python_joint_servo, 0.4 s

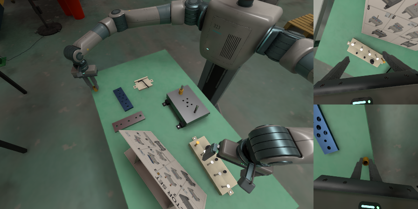R joints 80 53 -81 67 -96 88 -35, 690 -508 36, 0 0 -100, 76 -65 0, 23. L joints 107 49 -101 99 -79 90 -113, 617 310 183, 0 0 -100, 32 -95 0, 128. Torso joints 692. Base. Camera 843 190 741, -39 -37 -84, -67 74 -1
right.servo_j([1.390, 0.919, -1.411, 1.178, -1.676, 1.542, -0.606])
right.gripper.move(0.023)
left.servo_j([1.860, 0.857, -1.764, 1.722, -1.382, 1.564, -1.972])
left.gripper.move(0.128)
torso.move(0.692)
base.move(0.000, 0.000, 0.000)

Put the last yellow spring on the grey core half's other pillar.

right.servo_j([1.446, 0.949, -1.398, 1.415, -1.655, 1.626, -0.437])
right.gripper.move(0.000)
left.servo_j([1.857, 0.858, -1.765, 1.723, -1.384, 1.561, -1.972])
torso.move(0.694)
